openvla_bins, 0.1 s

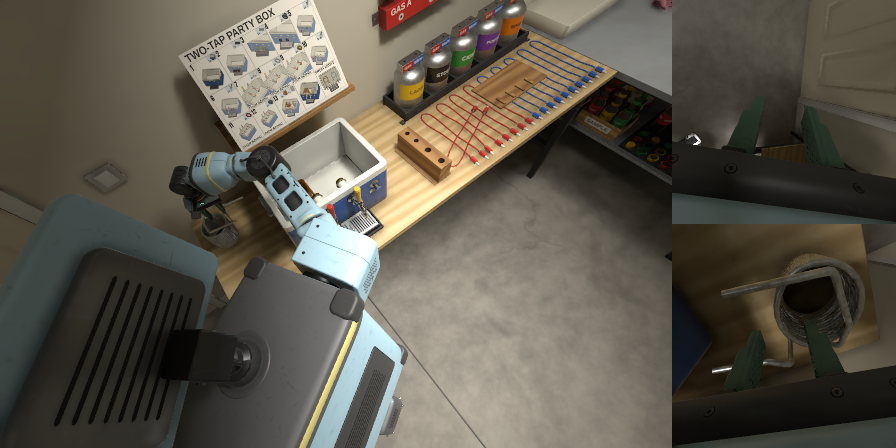R -440 -39 1145, 16 45 88, -90 43 -6, 40. L -614 563 699, -34 31 89, -47 -87 13, 38. Base. Camera 1079, -16 -46 -87

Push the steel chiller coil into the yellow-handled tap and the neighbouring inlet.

131 130 134 128 129 130 94 128 128 128 128 128 128 88 128 128 128
